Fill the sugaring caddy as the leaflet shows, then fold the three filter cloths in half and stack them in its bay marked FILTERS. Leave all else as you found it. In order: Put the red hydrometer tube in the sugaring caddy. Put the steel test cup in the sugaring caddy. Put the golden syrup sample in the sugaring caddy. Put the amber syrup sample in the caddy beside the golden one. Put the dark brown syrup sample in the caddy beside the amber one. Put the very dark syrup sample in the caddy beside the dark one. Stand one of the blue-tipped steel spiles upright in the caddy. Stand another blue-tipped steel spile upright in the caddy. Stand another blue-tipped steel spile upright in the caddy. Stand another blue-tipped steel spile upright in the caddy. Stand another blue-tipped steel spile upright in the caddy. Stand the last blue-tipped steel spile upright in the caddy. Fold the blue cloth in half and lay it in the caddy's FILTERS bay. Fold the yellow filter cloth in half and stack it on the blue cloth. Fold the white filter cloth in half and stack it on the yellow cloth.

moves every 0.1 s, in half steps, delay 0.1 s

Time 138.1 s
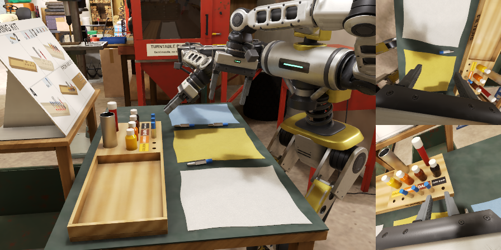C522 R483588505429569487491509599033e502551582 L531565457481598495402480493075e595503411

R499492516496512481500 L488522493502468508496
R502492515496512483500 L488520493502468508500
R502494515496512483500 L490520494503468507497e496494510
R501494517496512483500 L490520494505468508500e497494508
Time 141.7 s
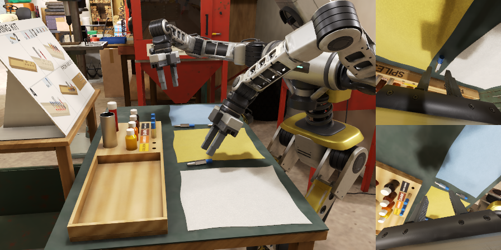C522 R486574530516598486566500575051e511545597 L517601451450585483533500406032e582511417

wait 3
L500502500
L498504499
L497510498
L492514497500500500497
L490516496
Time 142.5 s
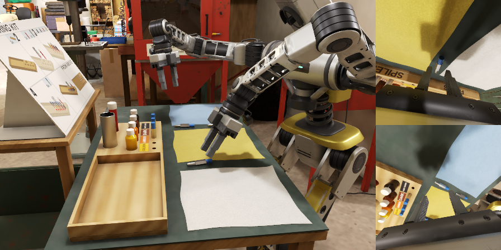C522 R486574530516598486566500575051e511545597 L516603451450585483533500406032e581512417

L490518496e491506506
L492520495e489510507
L490520496
L490518496
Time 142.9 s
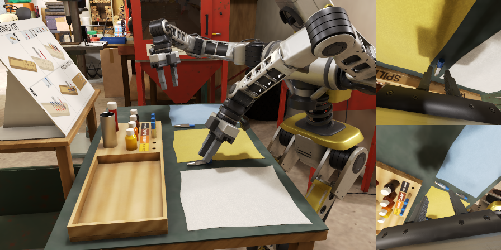C522 R486574530516598486566500575051e511545597 L514607450450585483533500406029e579514418

L492516497498502499497
L495510497
L498506499500500500500e501514491
Le502514489
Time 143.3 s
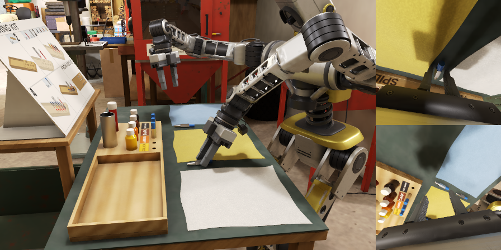C522 R486574530516598486566500575051e511545597 L513610450450585482532499405026e578517418

hold
hold
hold
L500500500500500500474
hold
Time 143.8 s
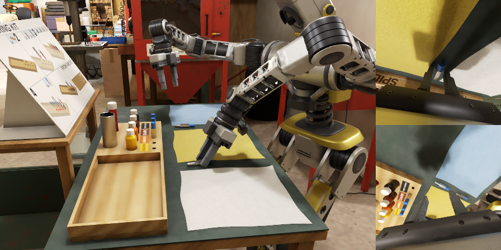C522 R486574530516598486566500575051e511545597 L513610450450585483533500406026e578519417

hold
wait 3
L500494500
L503488499
L504476500
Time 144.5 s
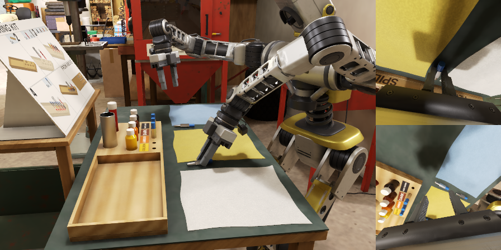C522 R486574530516598486566500575051e511545597 L513610450450585483533500406016e578518417

L506466501
L505458503498504499500
L505456503496506500500
L503462502491512499500e514468508
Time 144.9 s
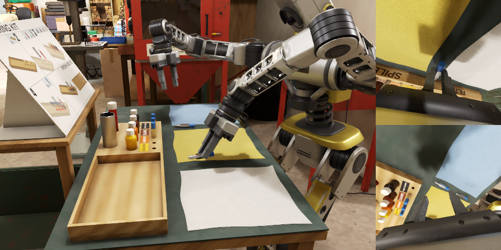C522 R486574530516598486566500575051e511545597 L514603450450585483532499405016e581514416

L497470501488516500500
L492480502485522498500
L490488501482524498500
L488492500479526499500
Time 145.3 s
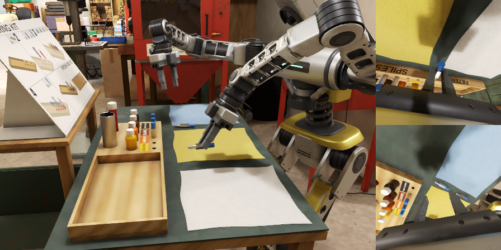C522 R486574530516598486566500575051e511545597 L514596450449584482520491403016e583509418

L487492499479528499500
L487490499479528499500
L487490499479528499500
L487492502480528497500e499488516
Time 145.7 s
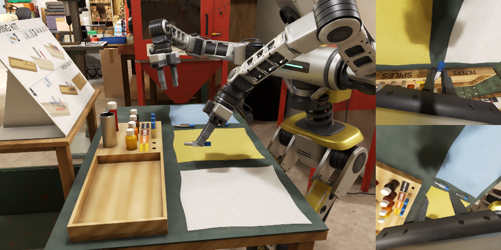C522 R486574530516598486566500575051e511545597 L511594450445581480500476403016e583507421

L487492502482528498500e499488516
L488492500481528500500
L488492500479528499500
L487492502479528499500
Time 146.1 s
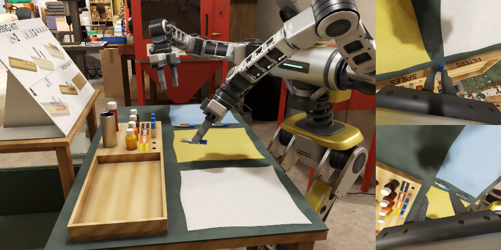C522 R486574530516598486566500575051e511545597 L508592450442579480480462409016e582505423

L486492500479528499500e500502500
L487492499480528497500e500508488
L488492500480526497500e500504493
L487492502481528500500e501496503
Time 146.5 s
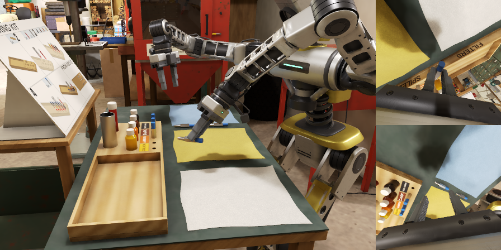C522 R486574530516598486566500575051e511545597 L506591450439577480464451421016e582505423

L487492502481528500500e501494506
L487492502480528497500e501502498
L487492502479528499500e502508489
L488492500479528499500e501506494
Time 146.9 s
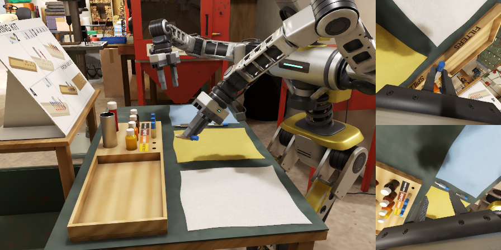C522 R486574530516598486566500575051e511545597 L503589451436575482446440440016e582504424

L488492500479528499500e500498500
L487492502480526497500e500502496
L489492503480526497500e502508489
L488492500481528500500
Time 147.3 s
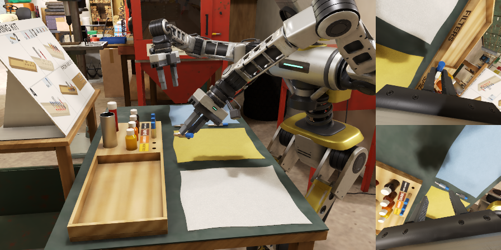C522 R486574530516598486566500575051e511545597 L500587451434573485435434462016e582505423

L487492502479528499500
L487494502479526499500e496500502
L486496503477524500500e494510494
L487498502476524501500
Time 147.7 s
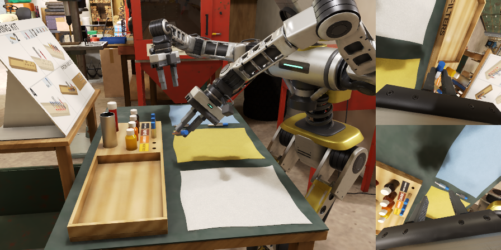C522 R486574530516598486566500575051e511545597 L498586451432572487430431484016e582506422

L486498503476524501500
L485498505476524501500
L486500503474522500500e492504509
L488500504473522502500e491512499
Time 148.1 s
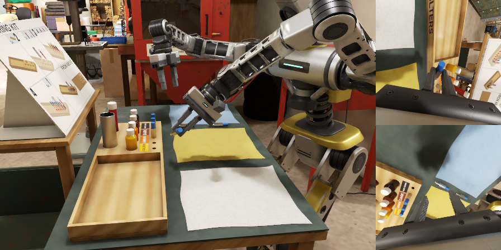C522 R486574530516598486566500575051e511545597 L495586452429569487429430509016e581506424

L486500503475522503500
L485500505476522501500
L485500505476522501500e493506507
R500500500 L486498503474522500500e495512497
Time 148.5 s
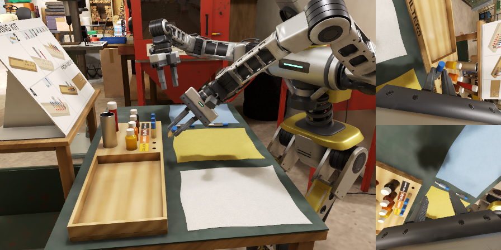C522 R486574530516598486566500575051e511545597 L492586452426566486434433534016e579508425

L486500503475522503500
L487500506475522503500
L487500506474524500500e494504506
L486498503474522500500e495510497
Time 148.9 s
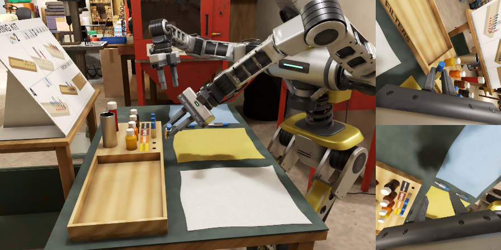C522 R486574530516598486566500575051e511545596 L489586453423562486442441557016e577509426

L486500503476522501500e494510499
L485500505475522503500e494510499
L487500506475522503500e495512497
L487500506476522501500e496508500
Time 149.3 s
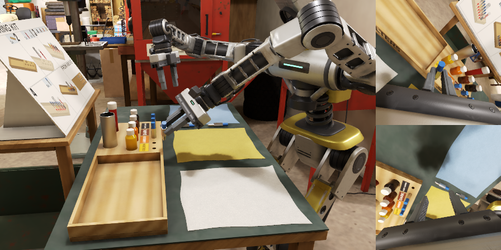C522 R486574530516598486566500575051e511545597 L485586454420559488455456578016e576511426

L487498506474524500500e496508500
L487500506474524500500e496512495
L486500503476522501500e496516491
L486500503475522503500e496516491
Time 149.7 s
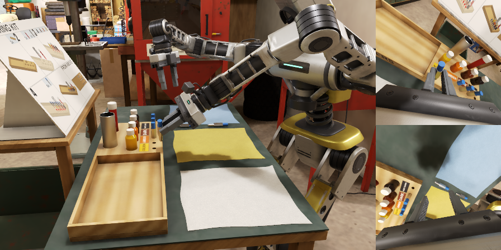C522 R486574530516598486566500575051e511545597 L483585456418557490469470590016e575513425

L487500506475522503500e496516491
L487502506476520501500e495518492
L488504504478518501500e494512499
L490508505483516501500e494510501
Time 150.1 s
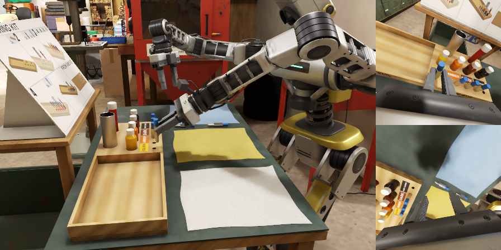C522 R486574530516598486566500575051e511545597 L479586457416554494486490598016e574517424

L491512506487512502500e494516499
L493514503493506500500e494520494
L494512501497502501500e495520492
L496510502e498512496
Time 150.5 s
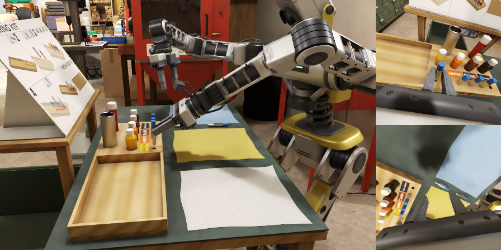C522 R486574530516598486566500575051e511545597 L478588458415553496495499600016e573520423

L499508502e498508499
Le498506499
hold
hold
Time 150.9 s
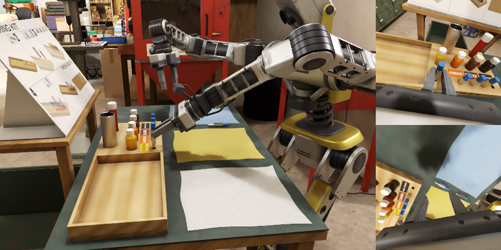C522 R486574530516598486566500575051e511545597 L477590458415553496495500600016e572523423

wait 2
L498504499
L498506499
L500510500
L500510500
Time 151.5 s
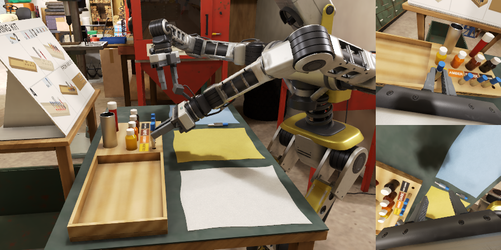C522 R486574530516598486566500575051e511545597 L477590458415553496495500600016e572523423

L500510500
L500508500
L500508500
L500508500
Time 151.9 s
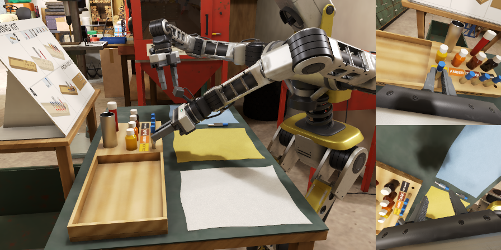C522 R486574530516598486566500575051e511545597 L477592458415553496495500600016e572525422

L500510500
L500510500
L499508502
L499508502
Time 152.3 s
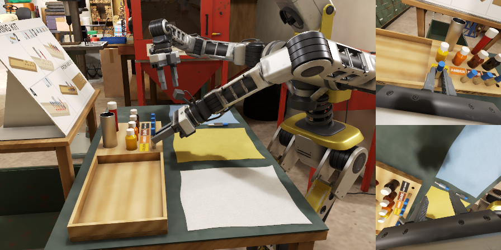C522 R486574530516598486566500575051e511545597 L477594458415553496495500600016e571526422

L498508499
L498510499500502500500
L498508499
L498508499
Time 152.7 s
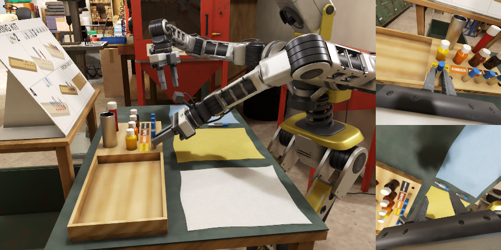C522 R486574530516598486566500575051e511545597 L477596458415553496495500600016e571528422

L500508500
L500508500
L498510499
L500500500
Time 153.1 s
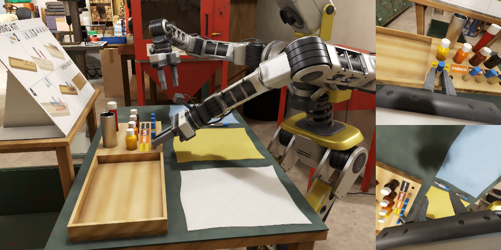C522 R486574530516598486566500575051e511545597 L477597458415552496496500600016e571529422

hold
hold
hold
hold
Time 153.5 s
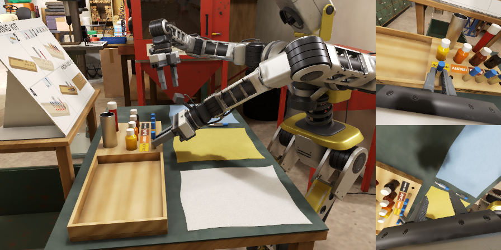C522 R486574530516598486566500575051e511545597 L477597458415553496496500600016e571529422

hold
L500500500500500500511
hold
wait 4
L503498499
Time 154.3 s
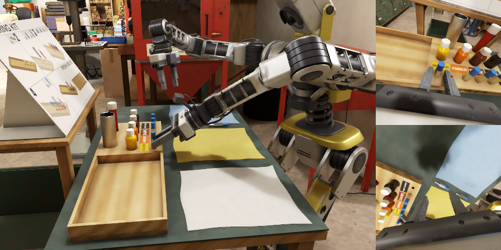C522 R486574530516598486566500575051e511545597 L477597458415553496496500600027e571529422

L507496500
L513492501
L521488501
L528482501
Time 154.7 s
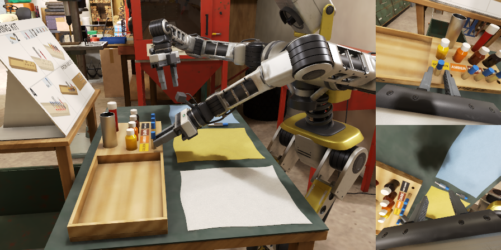C522 R486574530516598486566500575051e511545597 L479596458415553496496500600027e571528421

L532478501500498500500
L532480498504494500500
L526482495509490501500
L521486492512486500500
